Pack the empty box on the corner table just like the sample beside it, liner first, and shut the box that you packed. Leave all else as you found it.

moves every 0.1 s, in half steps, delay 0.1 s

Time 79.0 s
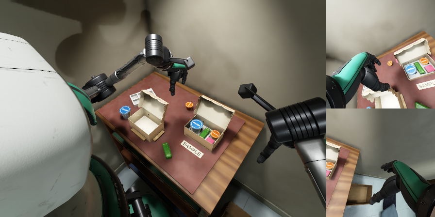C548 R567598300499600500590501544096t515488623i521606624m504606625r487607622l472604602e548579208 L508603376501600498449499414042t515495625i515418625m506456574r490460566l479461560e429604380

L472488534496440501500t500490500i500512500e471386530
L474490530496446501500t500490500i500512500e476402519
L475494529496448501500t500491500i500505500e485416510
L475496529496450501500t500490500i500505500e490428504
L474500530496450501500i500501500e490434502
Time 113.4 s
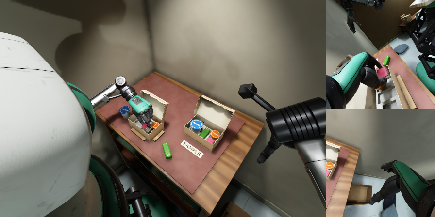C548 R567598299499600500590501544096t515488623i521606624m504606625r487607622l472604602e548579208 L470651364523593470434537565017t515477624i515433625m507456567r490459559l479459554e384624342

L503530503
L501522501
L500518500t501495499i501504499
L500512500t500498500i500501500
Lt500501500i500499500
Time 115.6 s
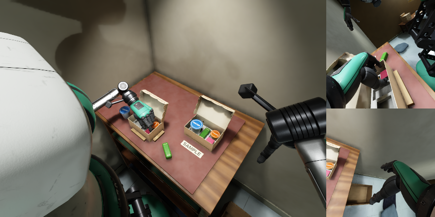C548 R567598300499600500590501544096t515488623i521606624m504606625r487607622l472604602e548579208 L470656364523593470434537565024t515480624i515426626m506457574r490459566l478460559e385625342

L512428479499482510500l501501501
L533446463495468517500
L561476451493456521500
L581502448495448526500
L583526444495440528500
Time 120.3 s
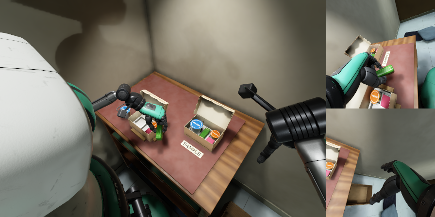C548 R567598300499600500590501544096t515488623i521606624m504606625r487607622l472604602e548579208 L485641354512598484402514516012t515473624i515436625m506456568r490458560l478460555e380621342

L429450562512550484500
L430478560511546486500
L439512560511542489500
L449538559511540491500t501495499
L467550546510532493500
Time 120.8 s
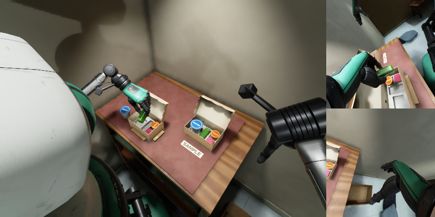C548 R567598299499600500590501544096t515488623i521606624m504606625r487607622l472604602e548579208 L468635370520597489421522557012t515473624i515436625m506456568r490458560l478460555e379618344

L484548531507522496500
L493530516504510499500
L499512504
L500502500500500500500
hold
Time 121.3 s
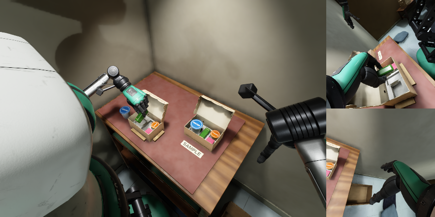C548 R567598300499600500590501544096t515488623i521606624m504606625r487607622l472604602e548579208 L465643376521597491430522568011t515473624i515436625m506456568r490458560l478460555e380618346

L500500500
hold
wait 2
L503524497504502499500
L507550496507502498500
L510562498
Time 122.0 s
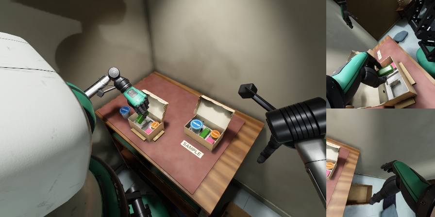C548 R567598300499600500590501544096t515488623i521606624m504606625r487607622l472604602e548579208 L466647375522597492431521569011t515473624i515436625m506456568r490458560l478460555e380618345

L510558501501500499500
L507544501
L504530501
L503522500
L503520500t500497499
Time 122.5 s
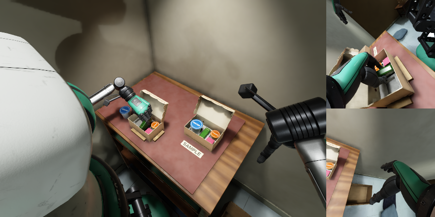C548 R567598300499600500590501544096t515488623i521606624m504606625r487607622l472604602e548579208 L468659376522597493431521569011t515473624i515436625m506456568r490458560l478460555e381621343

Lt500499500i500501500
Lt500501500i500499500
L500500500t500501500i500498500
Lt500502500i500498500
Lt500503500i500497500
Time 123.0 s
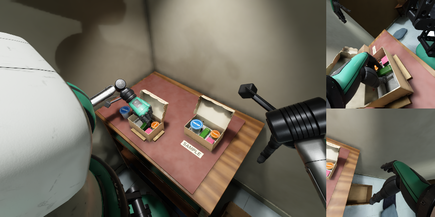C548 R567598300499600500590501544096t515488623i521606624m504606625r487607622l472604602e548579208 L468661376522597493431521569014t515474624i515434625m506456568r490458560l478460555e382621343

Li500496500m500500502r500500501l500500501
Lr500501503l500500502
Lm500500502r500502503l501501503
Lm500500502r500501503
Lm500500502l500500502
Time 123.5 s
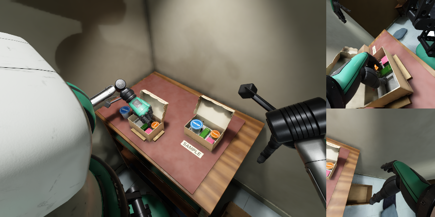C548 R567598300499600500590501544096t515488623i521606624m504606625r487607622l472604602e548579208 L468661376522597493431521569018t515477624i515430625m506456571r490460564l479461558e382622343

Lm500500502r500500502l500500501
Lm500500502
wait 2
L497482500
L494462497
L490442496m500500501
L486434497501498501500t500503500i500497500
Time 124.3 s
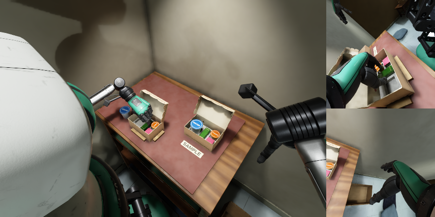C548 R567598300499600500590501544096t515488623i521606624m504606625r487607622l472604602e548579208 L467657376522597493431521569018t515477624i515430625m507457573r491460565l479461559e381621343

L475438509499490507500t500508500i500491500
L459452522499480513500t500514500i500486500
L434468539499472518500t500515500i500485500e472476492
L416482555502470521500l500500501
L412494568502470521500
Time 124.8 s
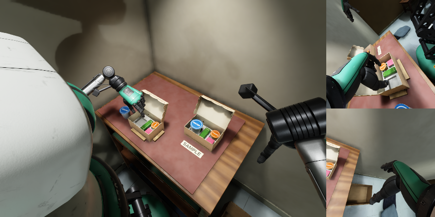C548 R567598300499600500590501544096t515488623i521606624m504606625r487607622l472604602e548579208 L458644380515599496421515560037t515489625i515417625m507457574r491460565l479461559e376617342

L419502572502472518500
L440512562502478516500
L461518543504482513500
L481516523
L493508507501496504500
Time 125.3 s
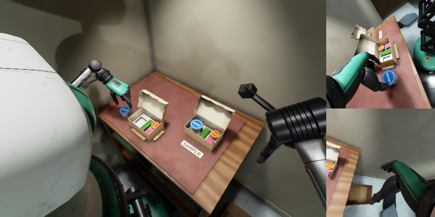C548 R567598300499600500590501544096t515488623i521606624m504606625r487607622l472604602e548579208 L439645396501600499409501540045t515494624i515412625m507457574r491460565l479461560e373613342

L500502500
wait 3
L500500500
hold
hold
L500520497
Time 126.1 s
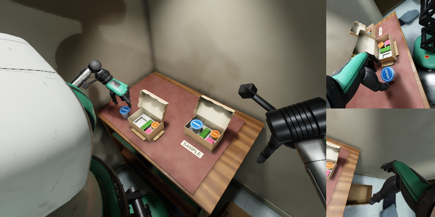C548 R567598300499600500590501544096t515488623i521606624m504606625r487607622l472604602e548579208 L438646397499600500408499539045t515494624i515412625m507457574r491460565l479461560e373613342

L500538497500500497500
L499540499
L500530500
L500524500
L500520500
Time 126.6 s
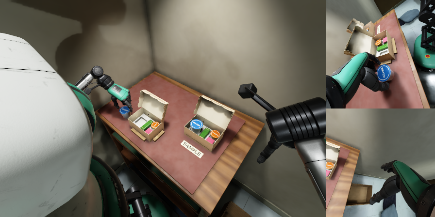C548 R567598300499600500590501544096t515488623i521606624m504606625r487607622l472604602e548579208 L439654396501600500408501539045t515494624i515412625m507457574r491460565l479461560e373615340

L500512500
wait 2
Lt500497500i500503500
Lt500494500i500506500
hold
Lt500496500i500505500
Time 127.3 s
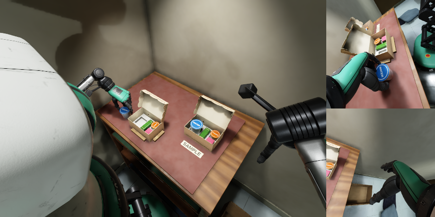C548 R567598300499600500590501544096t515488623i521606624m504606625r487607622l472604602e548579208 L438656396501600500408501539041t515492624i515415625m507457574r491460565l479461560e373615339

Lt500496500i500505500
Li500505500
Lt500497500i500505500
Lt500499500i500502500
Lt500495500i500505500m500500498r500499498l500499498
Lm500500497r500500497l501500497
Lt500493499i500506499m500500497
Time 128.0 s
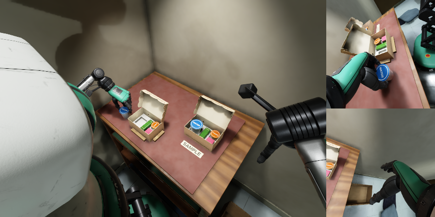C548 R567598300499600500590501544096t515488623i521606624m504606625r487607622l472604602e548579208 L438656396501600500408501539033t515487624i515421625m507457574r490460565l479461560e373615339

Lm500500497r500500497l501500497
Li501506499m500500497
Lm500500497r499499498l500500498
hold
L499496499m500499498r499499498l500499498
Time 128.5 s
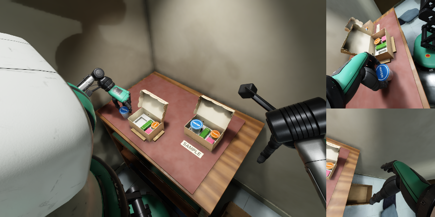C548 R567598300499600500590501544096t515488623i521606624m504606625r487607622l472604602e548579208 L438656396501600500408501539032t515486624i515422625m507457569r490460561l479461555e373615339

L500476497501496501500
L503450497501492501500
L513420487504482501500
L522402474506472503500e487492485
L533408463506468503500e487492485
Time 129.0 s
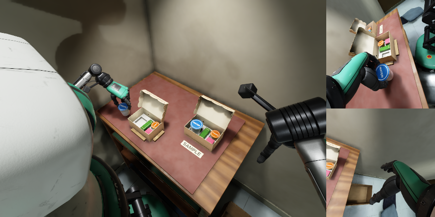C548 R567598300499600500590501544096t515488623i521606624m504606625r487607622l472604602e548579208 L440647395500600502405499533032t515486624i515422625m507456567r490459559l479460554e372614339

L546432458506470500500
L569472455506468500500
L583502455507466501500
L572522464507464501500
L546526475507466498500
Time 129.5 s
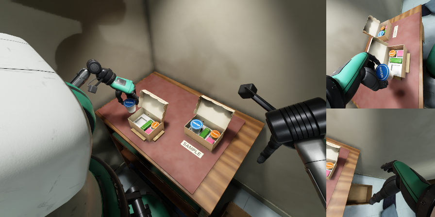C548 R567598300499600500590501544096t515488623i521606624m504606625r487607622l472604602e548579208 L454634385497600508400497504032t515486624i515422625m507456567r490459559l479460554e371614336

L521520487506478497500
L507510496
hold
hold
hold
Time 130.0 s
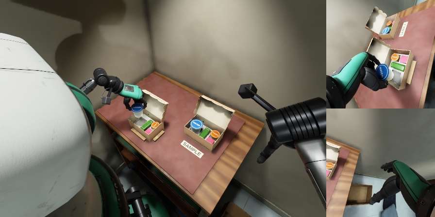C548 R567598299499600500590501544096t515488623i521606624m504606625r487607622l472604602e548579208 L460638382496599511401498487032t515486624i515422625m507456567r490459559l479460554e371616333

hold
hold
L496524499504502501500
L494550497510502501500t501494500i500506500
L497560497508502500500
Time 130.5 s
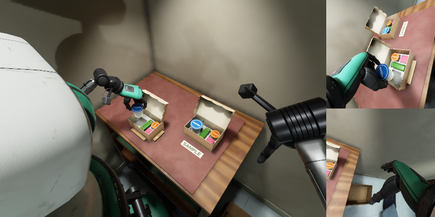C548 R567598300499600500590501544096t515488623i521606624m504606625r487607622l472604602e548579208 L460639382496599512401498488032t515486624i515422625m507456567r490459559l479460554e371616332

L501556499
L501542501
L501530501
L500522500
L500520500t500496500i500505500
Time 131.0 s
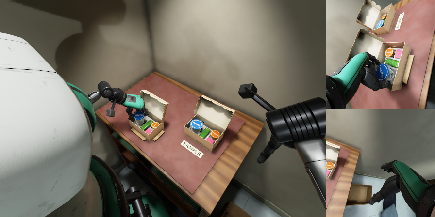C548 R567598300499600500590501544096t515488623i521606624m504606625r487607622l472604602e548579208 L460652382496599516401498489032t515486624i515422625m507456567r490459559l479460554e371617326

Lt500499500i500502500
L500502500t500501500i500499500
Lt500501500i500498500
Lt500502500i500498500
Lt500502500i500498500
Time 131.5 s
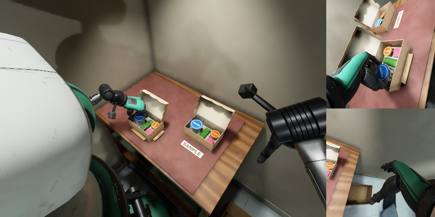C548 R567598300499600500590501544096t515488623i521606624m504606625r487607622l472604602e548579208 L460655382496599516401498489035t515488624i515420626m507456567r490459559l479460554e371617325

Lt500504500i500496500
hold
L500500500
hold
hold
Lt500502500
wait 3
L499480499
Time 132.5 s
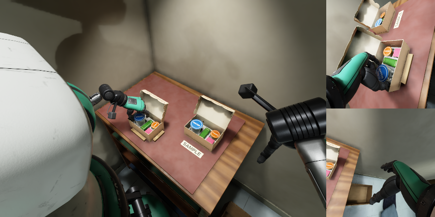C548 R567598300499600500590501544096t515488623i521606624m504606625r487607622l472604602e548579208 L460655382496599516401498489041t516492624i515416626m507456567r490459559l479460554e371617325

L499456499
L499426501499504501500
L501402504496506504500t499500500i500499500m500500501r500500501l500500501
L509382514494508506500t499499500m500501504r500500502l500501502
L516376527494510506500m500501505l501502503
